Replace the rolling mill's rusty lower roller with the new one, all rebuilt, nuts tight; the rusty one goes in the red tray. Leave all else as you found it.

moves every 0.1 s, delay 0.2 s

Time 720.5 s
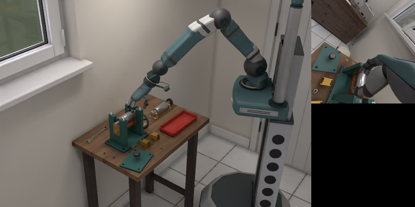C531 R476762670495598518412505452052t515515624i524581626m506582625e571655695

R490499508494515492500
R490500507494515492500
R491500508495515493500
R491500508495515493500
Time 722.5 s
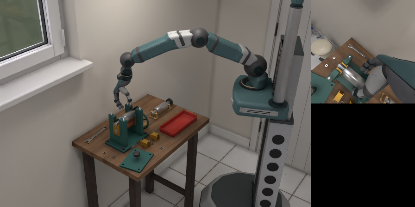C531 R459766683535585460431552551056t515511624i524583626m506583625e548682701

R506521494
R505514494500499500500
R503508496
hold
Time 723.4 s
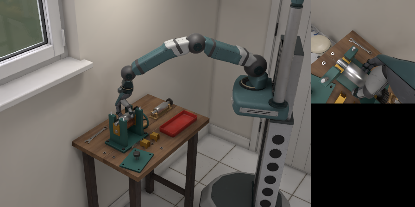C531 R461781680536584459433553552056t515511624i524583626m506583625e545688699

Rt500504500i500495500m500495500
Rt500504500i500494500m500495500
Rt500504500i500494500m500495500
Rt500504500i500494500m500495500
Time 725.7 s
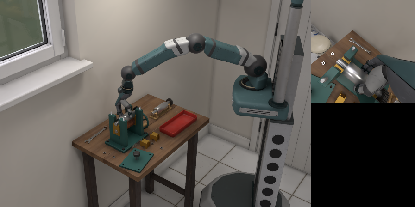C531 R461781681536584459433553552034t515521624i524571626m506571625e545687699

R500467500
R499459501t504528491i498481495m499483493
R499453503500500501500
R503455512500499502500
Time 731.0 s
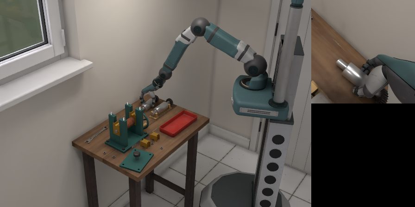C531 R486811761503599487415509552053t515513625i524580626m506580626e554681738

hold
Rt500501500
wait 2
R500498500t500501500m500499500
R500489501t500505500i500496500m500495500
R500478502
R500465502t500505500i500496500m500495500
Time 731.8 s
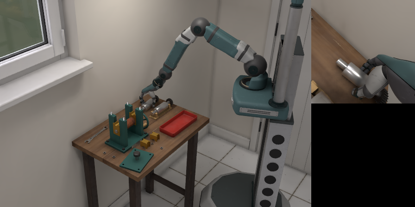C531 R487811761503599487415510552056t515511625i524583626m506582625e554681738

R499454501t500504500i500495500m500497500
R500448500t500507499i500496499m500496499
R500447500t500502500m500499500
R500447500i500499500
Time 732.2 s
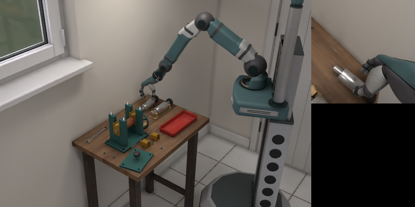C531 R486796762503599487415509552046t515517625i524578626m506576625e560671736

R499448498501499500500
R497454490503494500500
R495462482505489500500
R494476477507486501500
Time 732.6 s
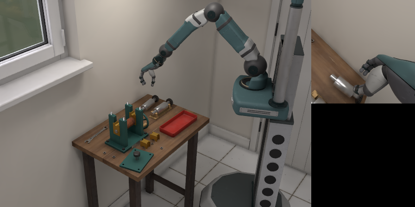C531 R486773762503599488415509552041t515519625i524575625m506575625e570658731

R494490475508485502500
R493497474508484502500
R492499474508484502500
R493499474508484502500
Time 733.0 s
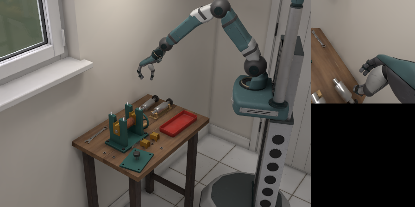C531 R484762753502600498406503535041t515519625i524575626m506575625e575653725

R494499473508485502500
R494499473508485502500
R494499473509485503500
R493499473509485503500
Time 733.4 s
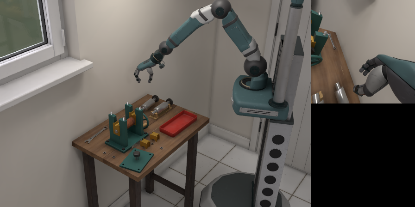C531 R481762743498599511401497512041t515519625i524575626m506575625e575652720

R494499473509485503500
R494499473509485503500
R494499473509485503500
R494499473509485503500
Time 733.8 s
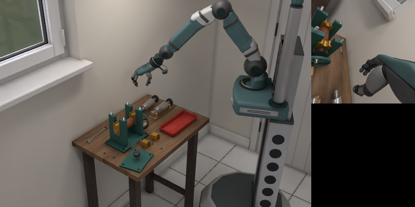C531 R478761732490597523401493488041t515519625i524575626m506575625e575651716

R494500473510485504500
R495500473510485504500
R495500473509486504500
R494499473509486504500
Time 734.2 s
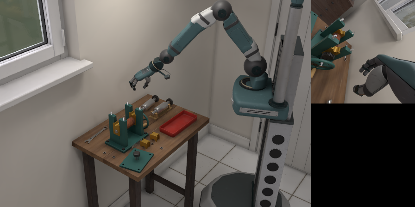C531 R475761721479592534407491465041t515519625i524575626m506575625e575651712

R494499473510486504500
R495500473510486505500
R495500472510486505500
R494500473510486505500
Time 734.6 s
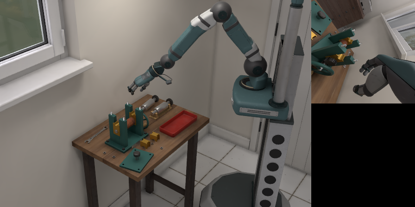C531 R472760710465584541417493445041t515519625i524575626m506575625e574652708

R494501473510487506500
R495507473510487506500
R496516476509489505500
R497529485506493503500
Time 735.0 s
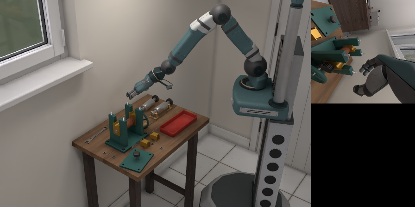C531 R469760699450574545431497428041t515519625i524575626m506575625e572653703

R498539494
R500538498
R501532499
R501523499500500501500
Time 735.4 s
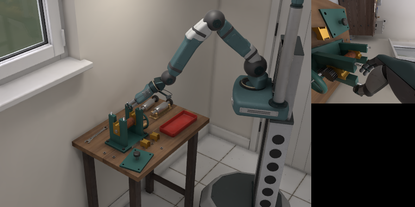C531 R468771692442567545439501421041t515519625i524575626m506575625e564660700

R500516499
R500508500
hold
hold
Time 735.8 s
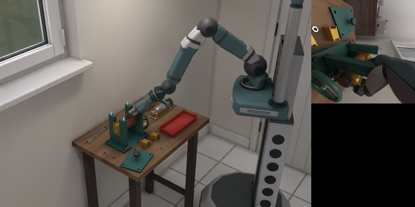C531 R468782692441567545439500421041t515519625i524575626m506575625e558667699

hold
Rt500505500i500494500m500495500
R500500500
Rt500505500i500494500m500495500
Rt500505500i500494500m500495500
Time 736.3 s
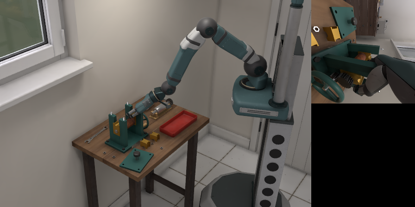C531 R468783692441567545439500421037t515521625i524572626m506573625e557668699

Rt500505500i500494500m500495500
Rt500505500i500494500m500495500
Rt500501500i500499500m500495500
Rt500503499i500497499m500499499
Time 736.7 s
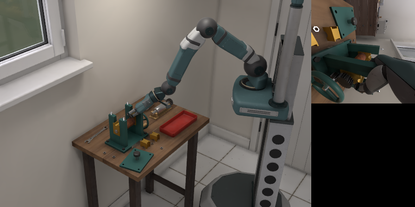C531 R468783692441567545439500421026t515526625i524566626m506567626e557668699

Rt501512497i499493498m500495498
Rt502522493i498488496m500491496
Rt503528490i498485495m500488495
Rt502524492i498487496m499490496
Rt502518495i499489497m499492497
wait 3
R501494500
R501487500
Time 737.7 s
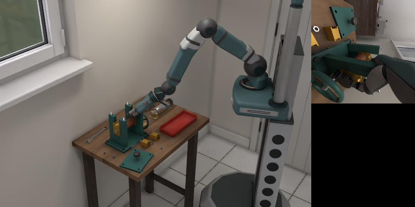C531 R468783692441567545439500421023t515527624i524565626m506565625e557668699

R500478500t501520494
R501472500t501523493i498487496m500490496
R501469500t501525491i498486495m500489495
R500469500t502526491i497485495
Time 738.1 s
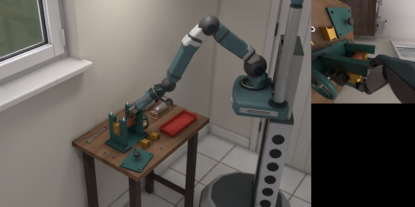C531 R468776692441567545439500421023t516527624i524565626m506565625e560665699

R500468500
R502467499500500500500
R511468494500499500500
R523470488500497500500
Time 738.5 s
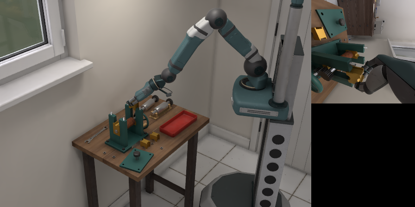C531 R468763692441567545439500421022t516528624i524565626m507565625e567657700

R535482481500495500500
R543496476500494500500
R546503475500493500500
R547504474500493500500
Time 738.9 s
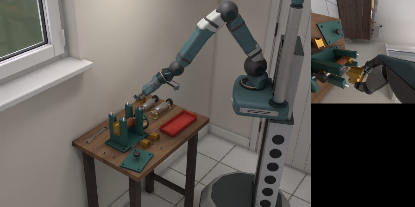C531 R479754685438567542444500417022t516527624i523565626m507565625e579649700

R547508474500492499500
R544516476500492499500
R534530481500494500500
R523542486500496500500
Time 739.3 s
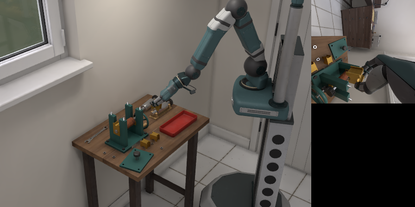C531 R499757675434567535454500411022t516527624i523565626m507565625e589644698

R511550492500498499500
R504553497
R501553499500500500500
R501553499
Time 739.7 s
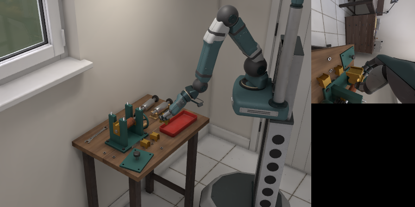C531 R507775670433567531458500409022t516527624i523565626m507565625e578651691

R501548499
R501541500
R501530500
R501520500
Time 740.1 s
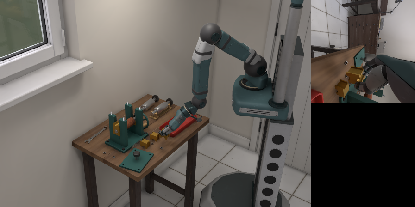C531 R507797670432567531459500409022t516527624i523565626m507565625e560669684

R501513499
R501510499
R501506499
R501502500
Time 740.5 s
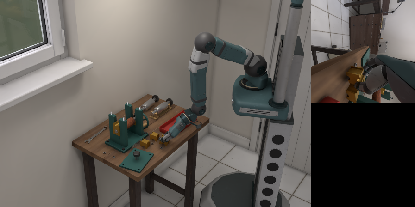C531 R507806670432567531459500409022t516527624i523565626m507565625e554679682

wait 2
Rt501520494i499489497m499492498
Rt500507498i500496499m500497499
Rt500499500i500501500m500501500
Rt500497500i499503500m500503500
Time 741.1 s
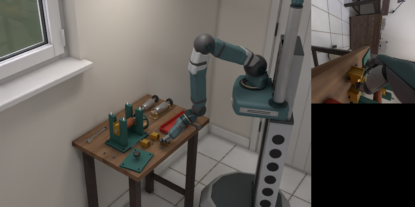C531 R508807670432567531459500409023t515527624i524565626m506565625e553681681

Rt500496500i499506500m500505500
Rt501491500i500511500m500511500
Rt501493500i501508500m500508500
Rt501496500
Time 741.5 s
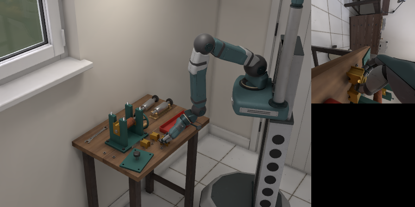C531 R508807670432567531459500409031t514523624i523569626m507569625e553681681

hold
R500500500t500501500
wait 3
R500488500
R500474500
R500460500
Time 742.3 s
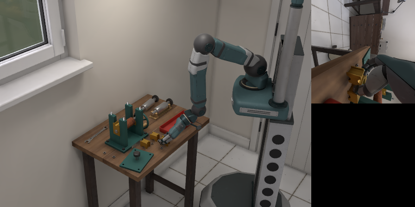C531 R508807670432567531459500409042t515518625i524575626m507576625e553681681

R500452500
R500447500
R499446501
R495447501500501500500
